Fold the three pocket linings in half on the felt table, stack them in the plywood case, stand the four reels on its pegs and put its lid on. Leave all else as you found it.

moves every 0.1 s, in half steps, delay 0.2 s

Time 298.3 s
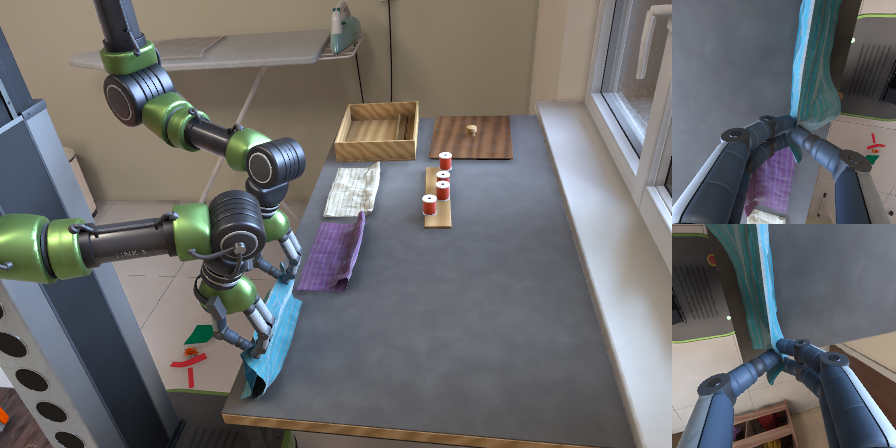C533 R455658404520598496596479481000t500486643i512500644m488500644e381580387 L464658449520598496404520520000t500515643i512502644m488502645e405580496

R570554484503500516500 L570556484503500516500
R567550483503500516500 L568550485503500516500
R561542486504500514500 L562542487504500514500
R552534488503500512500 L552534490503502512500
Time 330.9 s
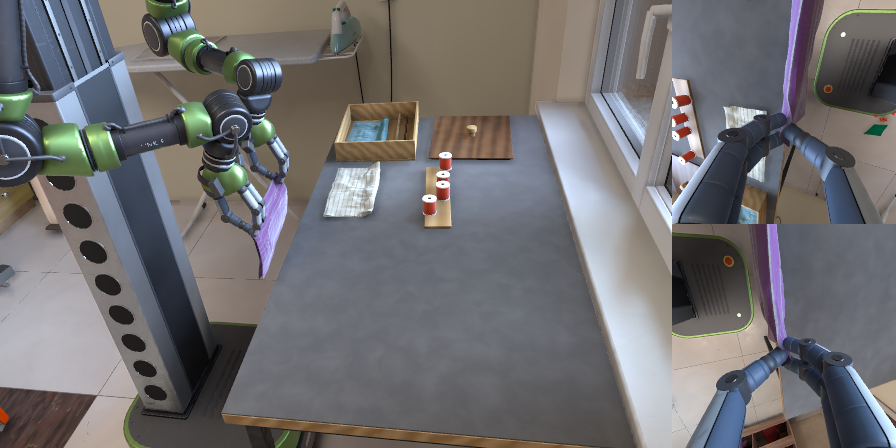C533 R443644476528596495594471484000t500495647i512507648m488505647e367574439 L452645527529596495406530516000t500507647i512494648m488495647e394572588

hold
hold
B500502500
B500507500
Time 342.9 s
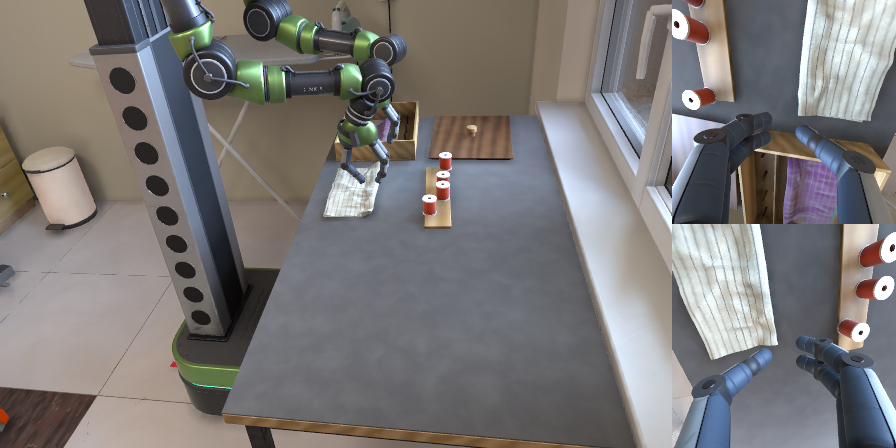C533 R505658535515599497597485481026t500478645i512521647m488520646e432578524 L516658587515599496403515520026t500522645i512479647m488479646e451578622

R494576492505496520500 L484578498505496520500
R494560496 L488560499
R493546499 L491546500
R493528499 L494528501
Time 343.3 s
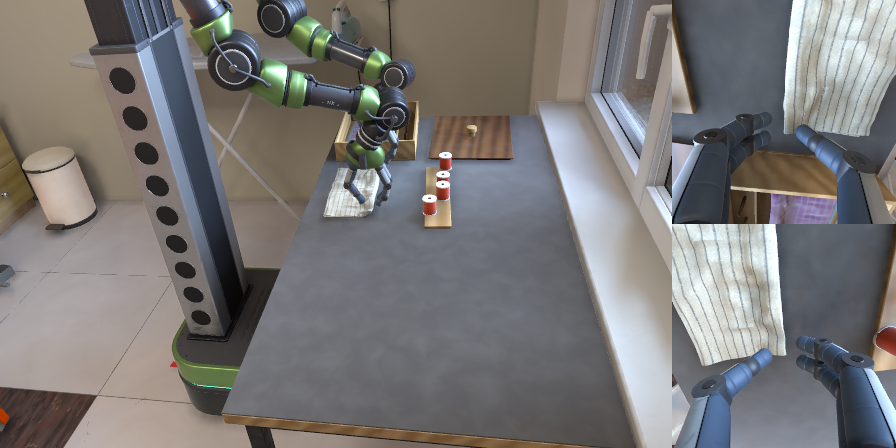C533 R504672533501600499599499483026t500478645i512521647m488520646e446574525 L513672586501600500401501517026t500522645i512479647m488479646e462575617

R496514500 L496514502
hold
Rt500499501 Lt500501501
L498504501
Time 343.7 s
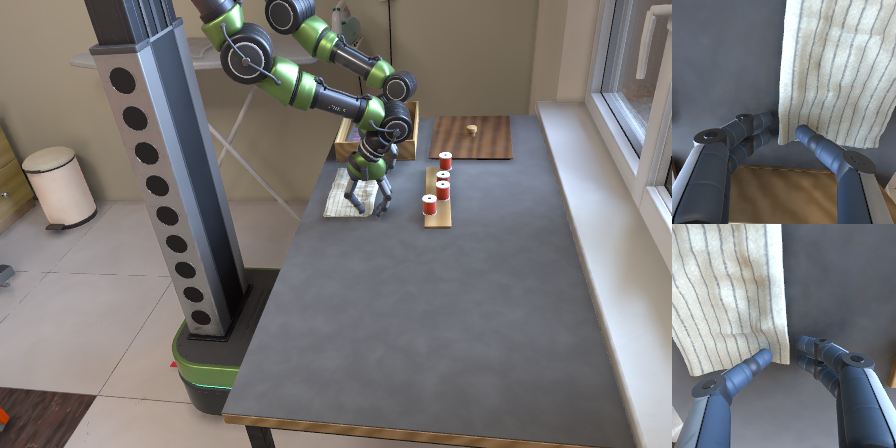C533 R504676533500600500599500483025t500479645i512521647m488520646e449573525 L513676586500600500401500517025t500521645i512479647m488479646e465574615

Lt500502501
Rt500502501i500496500m500496500 Lt500498501i500504500m500504500
R492504501t500504501i500495500m500495500 L492504501t500496501i500505500
R486504502i500495500 L486504504i500505500m500505500
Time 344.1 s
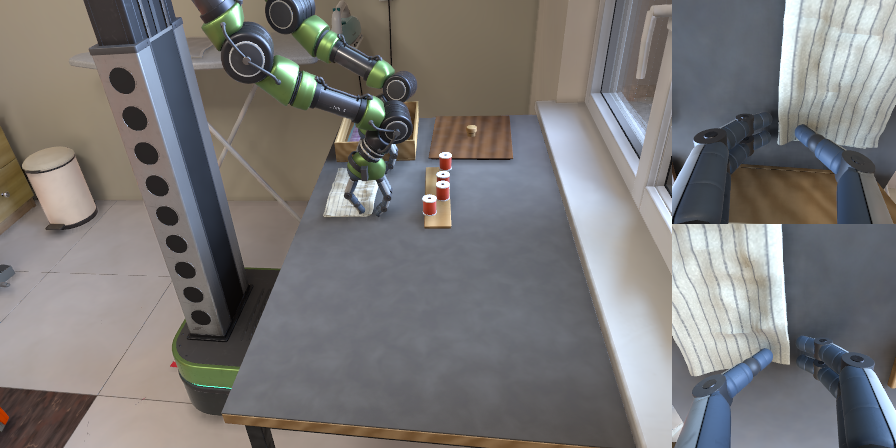C533 R504676533500600500599500483025t500479645i512521647m488520646e450573525 L513676586500600500401500517025t500521645i512479647m488479646e465574615

R484504503t500505500i500495500m500495500 L484506503t500496500i500505500m500505500
R486504502t500505500i500495500m500495500 L486506502t500496500i500505500m500505500
R487504501t500504500i500495500m500495500 L486506504t500496500i500505500m500505500
R487504501t500503501i500495500m500495500 L488504503i500505500m500505500
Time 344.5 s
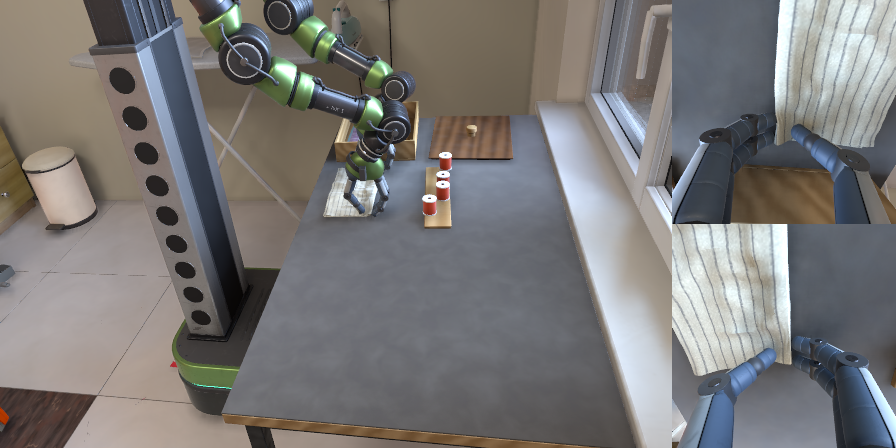C533 R502676533500600500599500483013t500485645i512516647m488515647e447574525 L511676586500600500401500517014t500515645i512484647m488484646e463574616

R487504501t500503501i500495500m500495500 L488504503t500498501i500505500m500505500
R487504501t500503501i500495500m500495500 L488506503t500498501i500505500m500505500
R487506501t500503501i500494500m500495500 L486506504t500497501i500506500m500505500
Rt500504501i500494500m500494500 Lt500497501m500506500
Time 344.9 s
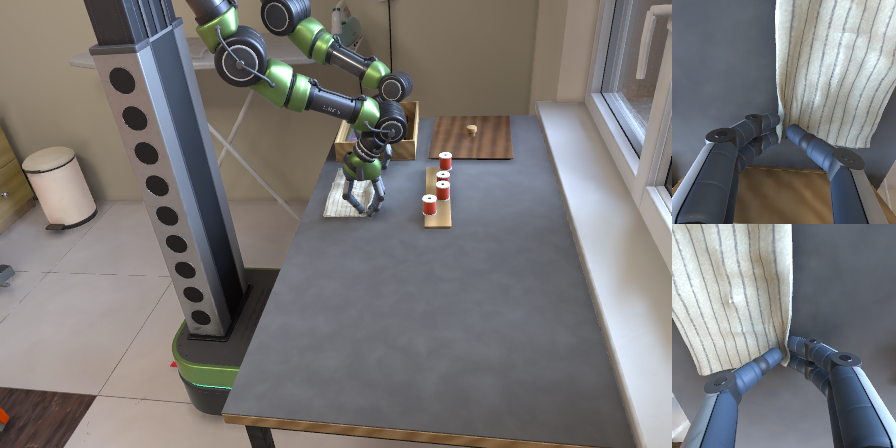C533 R501676533500600500599500483003t500490645i512511647m488510647e445574525 L510676586500600500401500517005t500511645i512488647m488489647e461575617

R492506501t500504501i500494500m500494500 L488508503t500496501i500507499m500506500
Rt500499500i500493499m500493499 Lt500496500i500508498m500507499
Ri500492499m500492499 Lt500495500i500509498m500507499
Rt500509496i500490496m500491496 Lt500495498i500508497m500506497
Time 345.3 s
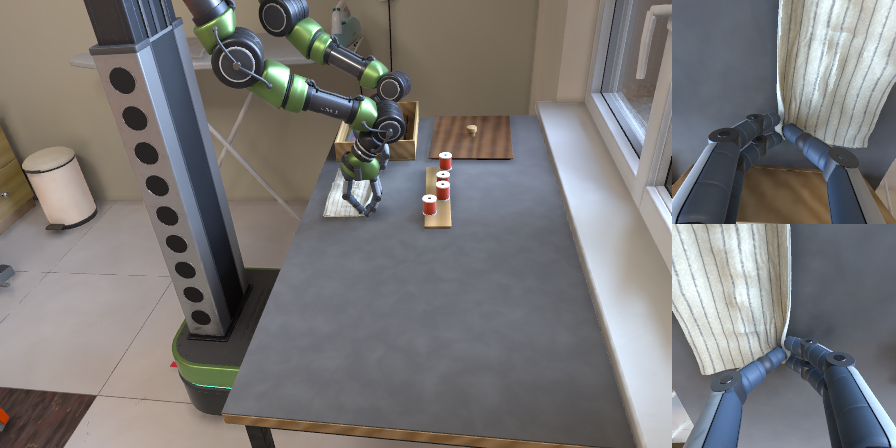C533 R500676534501600500599499483000t500493646i512508648m488507648e444575525 L509676586501600499401501516001t500508646i512487648m488492648e460575617

Rt500517492i500486493m500486493 Lt500488494i500514494m500513494
Rt500524488i500482490m500482490 Lt500481489i500520491m500519491
Lt500480488i500521490m500520490
Li500520491
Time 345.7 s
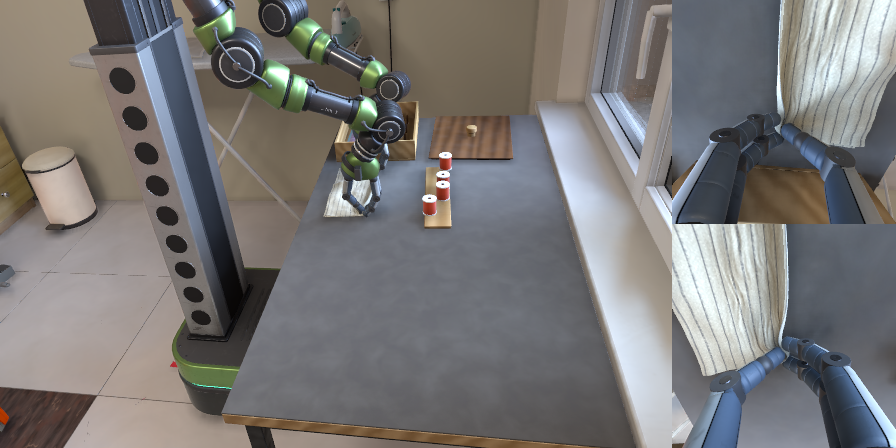C533 R500676534501600500599499483000t500493645i512506647m488505647e444575525 L509676586501600499401501516000t500505645i512489647m488494647e460576617

Rm500483491 Lm500518491
R491502500t500520489 L490502502
R486488502 L485488505
R479474503 L478472505
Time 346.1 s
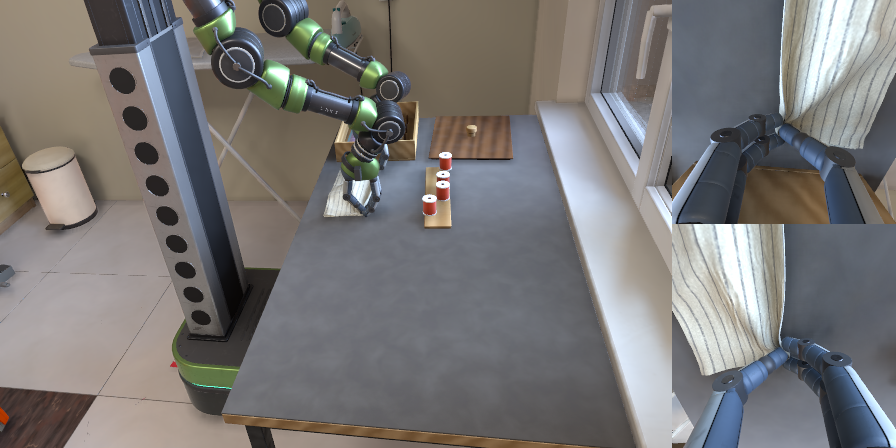C533 R500676534501600500599499483000t500495645i512506647m488504647e444575525 L509676586501600500401501516000t500504644i512490647m488495647e460576617

R477460504500498500500 L476458504
R479458503 L476456504t500482490
R486470502 L482468504
R492484501 L490482502
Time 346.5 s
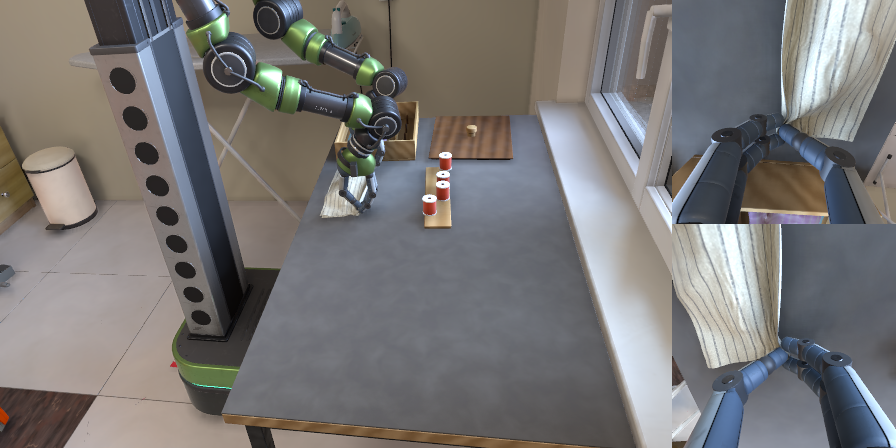C533 R497672534500600500599500484000t500495645i512505647m488504647e437577524 L506671587500600500401500517000t500504644i512491647m488495647e454577620

hold
hold
hold
hold
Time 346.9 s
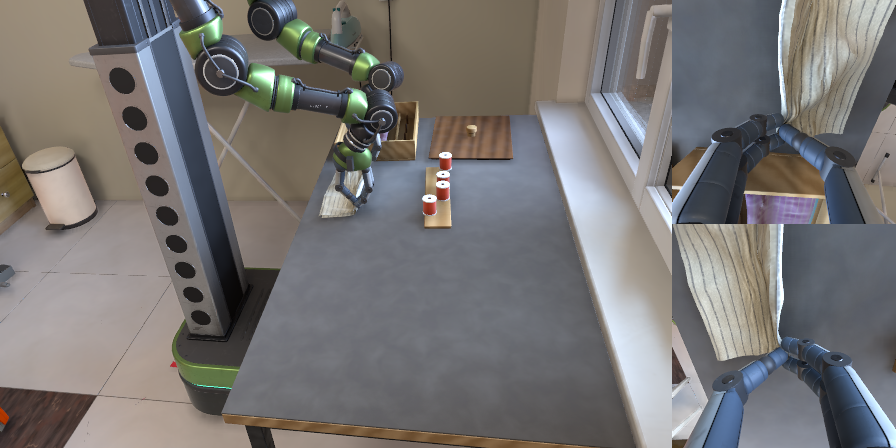C533 R496670534500600500599500484000t500495645i512505647m488504647e436577524 L505669587500600500401500517000t500504644i512491647m488495647e452578621

hold
hold
hold
hold
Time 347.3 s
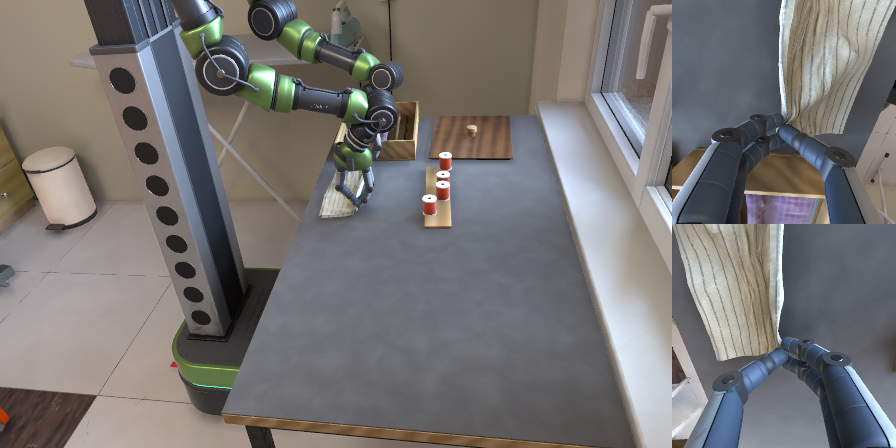C533 R496670534500600500599500484000t500495645i512505647m488504647e435577524 L504669587500600500401500517000t500504644i512491647m488495647e452578621

hold
R492486501499500494500 L494488501500498496500
R484472503498500490500 L484472503500498489500
R464450507496502482500 L463450506498500481500
R444430512496502476500 L441432511495500474500
R418420517495502474500 L418424517495500474500
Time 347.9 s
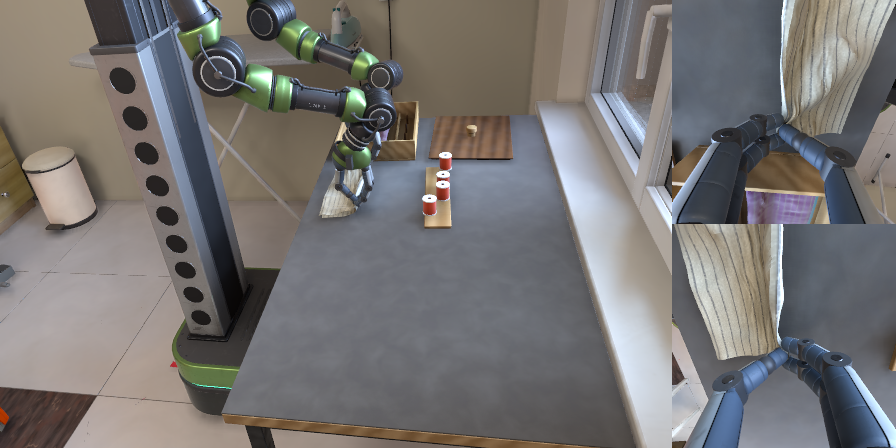C533 R495667534504600499599496484000t500495645i512505647m488504647e429579524 L504667587503600500401503516000t500504644i512491647m488495647e447579624

R399420524496500476500 L399424524494500476500
R381428527496500477500 L383430528495500478500
R373438531496500482500 L375438530495502480500
R372446531496500482500 L375446530496502482500
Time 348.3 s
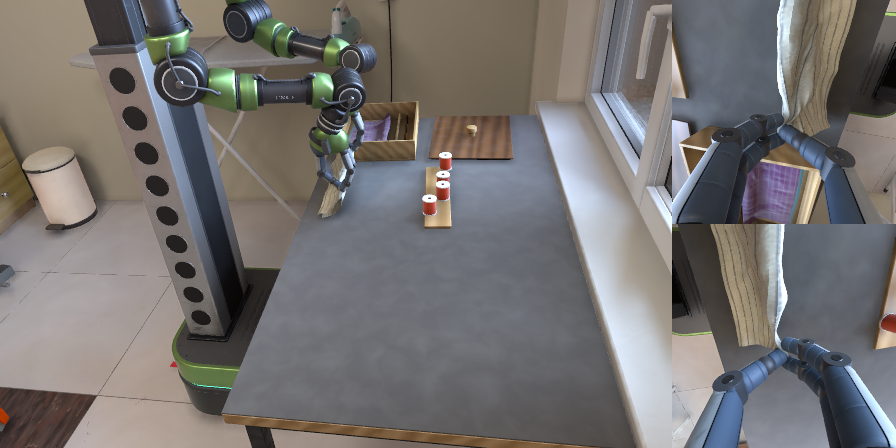C533 R483656537517599497597483484000t500495645i512505647m488504647e405579521 L491656589517599498403517516000t500504644i512491647m488496647e427579636

R380454530497500484500 L382452529498502486500
R402464522499500487500 L404464526497500488500
R430474516500500491500 L432474520
R460484509 L461486511498500496500
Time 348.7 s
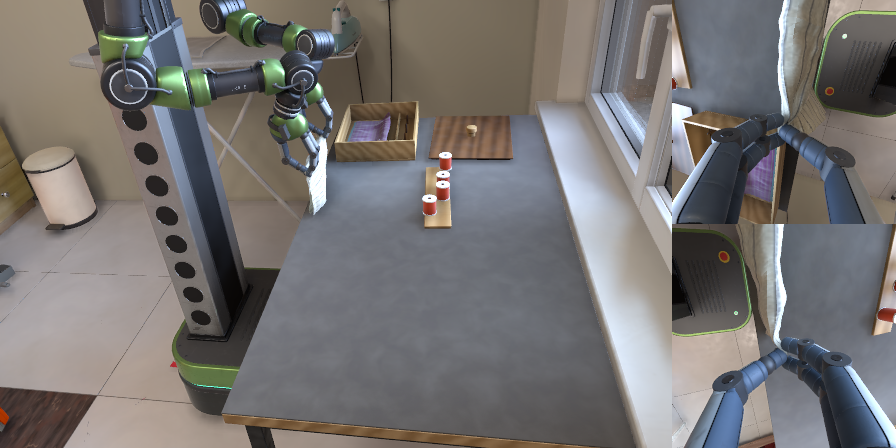C533 R464647541527596495595473484000t500495645i512505647m488504647e384574511 L472647593527596496405527516000t500504644i512491647m488496647e413574654

R480492505 L483492506499500498500
hold
L498500501
hold
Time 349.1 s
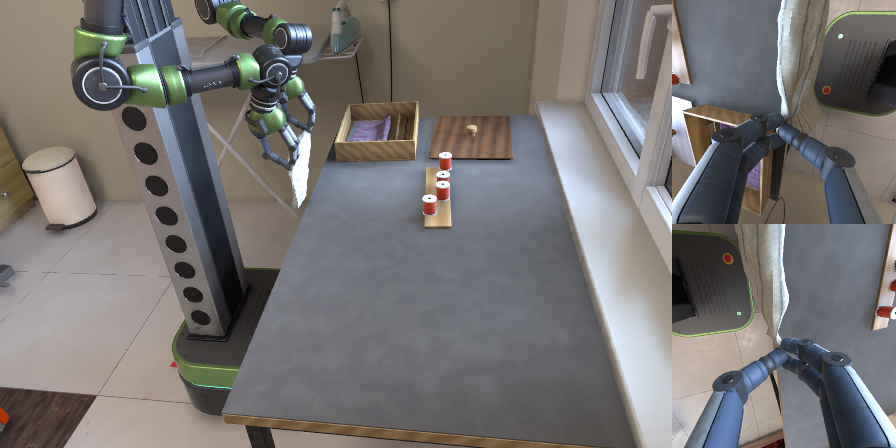C533 R457644542530595495594470484000t500495645i512505647m488504647e380572507 L466645595529595495406530516000t500504644i512491647m488496647e411572659

hold
hold
hold
hold
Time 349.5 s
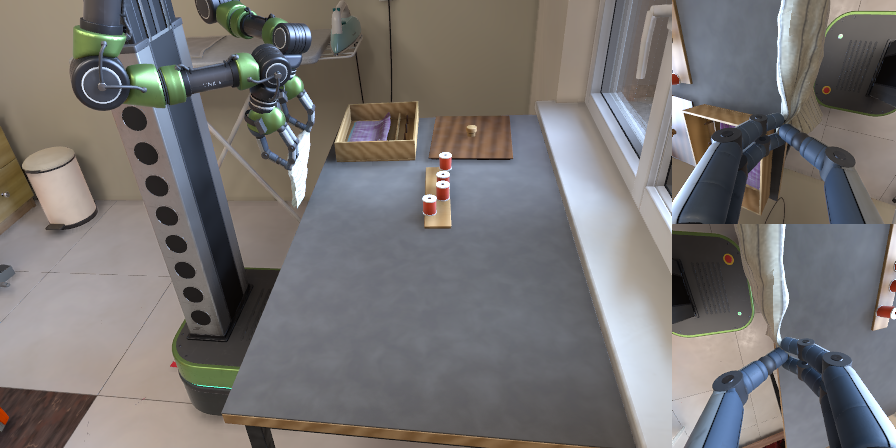C533 R457644542529595495594470484000t500495645i512505647m488504647e380572507 L465645595529595495406530516000t500504644i512491647m488496647e411572659

hold
hold
hold
L499498498
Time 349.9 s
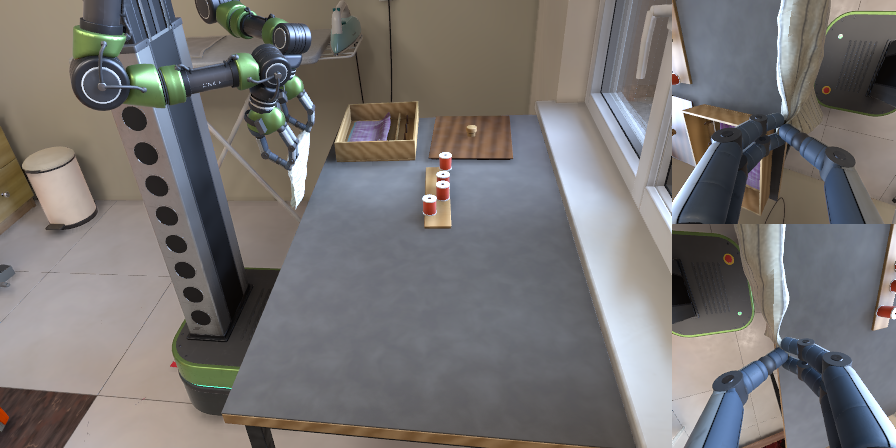C533 R457645542529595495594470484000t500495645i512505647m488504647e380572507 L466645595529595495406530516000t500504644i512491647m488496647e411572659

hold
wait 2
L500500500
B500506500
B500516500
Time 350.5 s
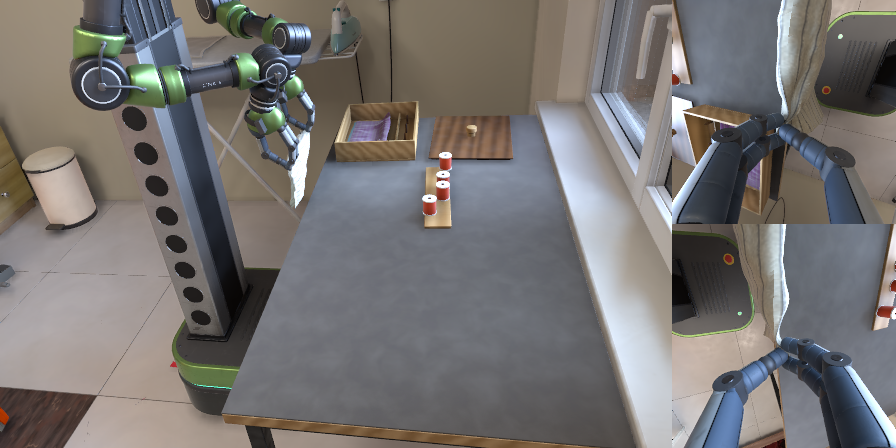C533 R457645542529595495594470484000t500495645i512505647m488504647e380572507 L465645594529595495406530516000t500504644i512491647m488496647e411572659

B500527499
B499538499
B499548499
B499555499
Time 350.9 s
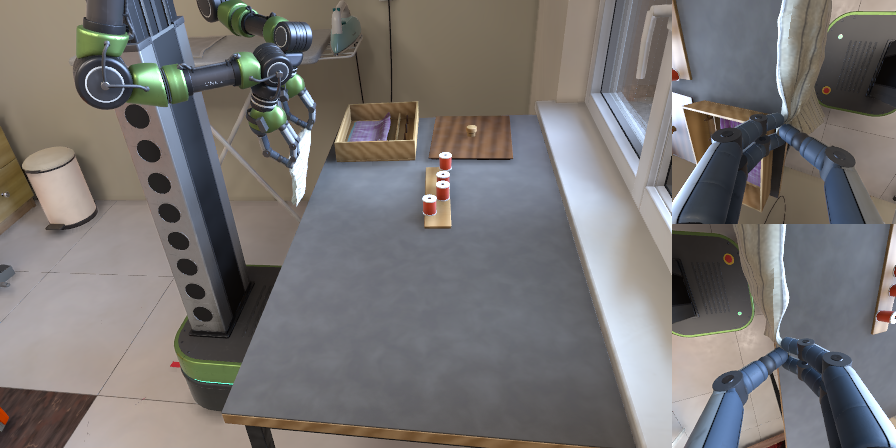C533 R458645547529595496594470484000t500495645i512505647m488504647e381572513 L467644599529595496406530516000t500504644i512491647m488496647e412572665

B499560499
B499563499
B499565499
B500564499
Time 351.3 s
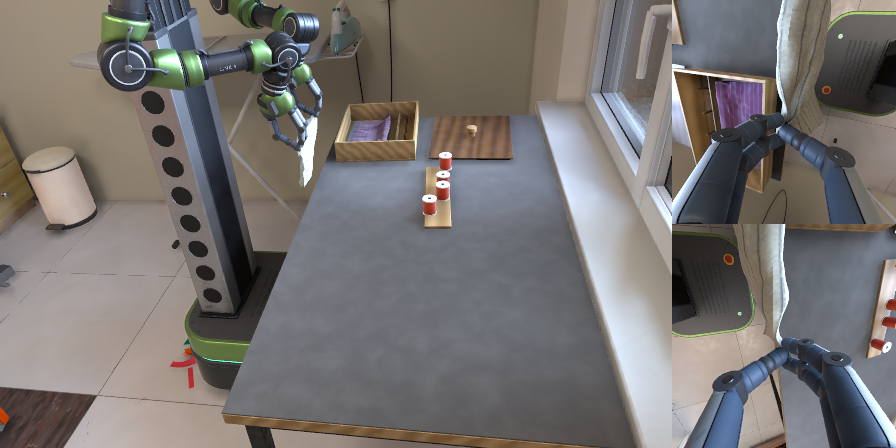C533 R463645574529595495594470484000t500495645i512505647m488504647e386572542 L471645626529595495406530516000t500504644i512491647m488496647e418572694

B499561499
B499556499
B499550500
B500542500
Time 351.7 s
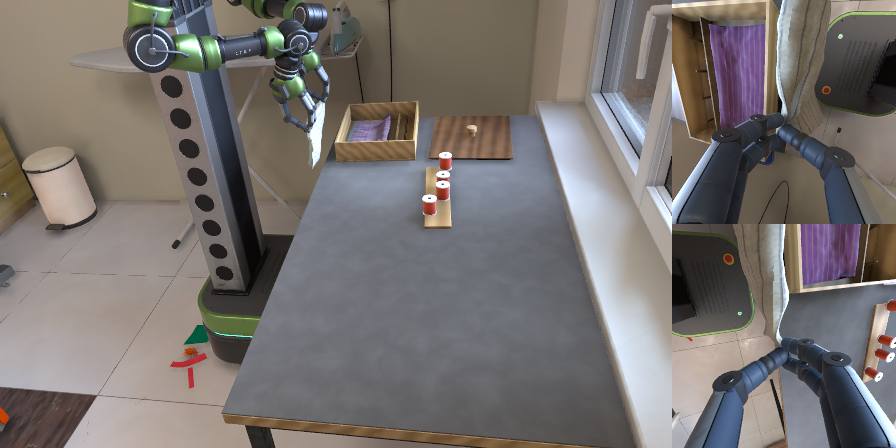C533 R468644600529595495594470483000t500495645i512505647m488504647e391572568 L477645652529595495406530517000t500504644i512491647m488496647e423572720

B500532499
B500521499
B500510500
hold
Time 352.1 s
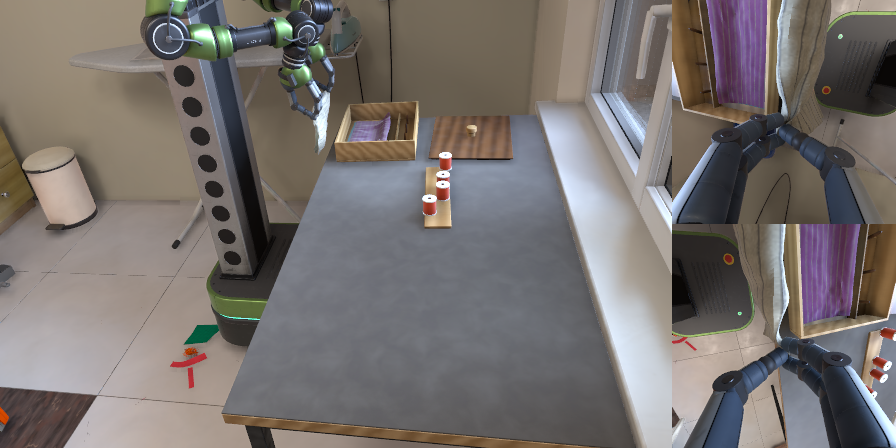C533 R471644617529595495594470483000t500495645i512505647m488504647e393572582 L480645669529595495406530517000t500504644i512491647m488496647e426572734

hold
hold
hold
hold
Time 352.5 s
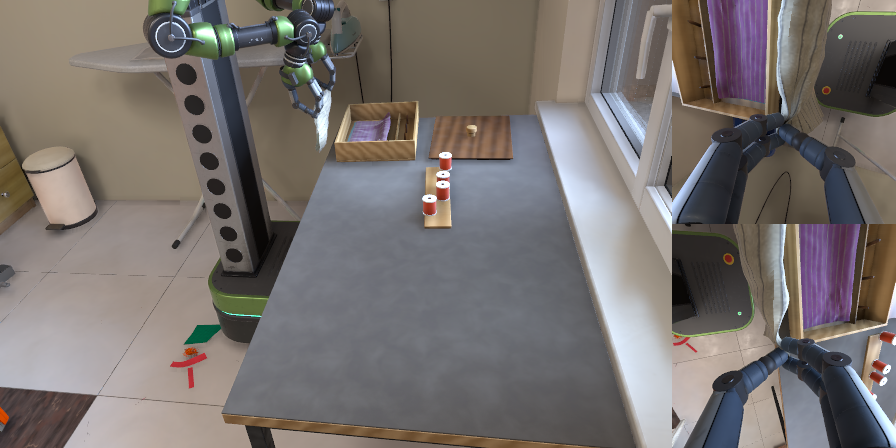C533 R471645617529595495594470483000t500495645i512505647m488504647e394572583 L480645669529595495406530517000t500504644i512491647m488496647e426572735

R513502501 L514504502
R531508497501500502500 L531508497501500502500
R560514488500500504500 L559514491500500504500
R587522485501498506500 L581522485501498506500
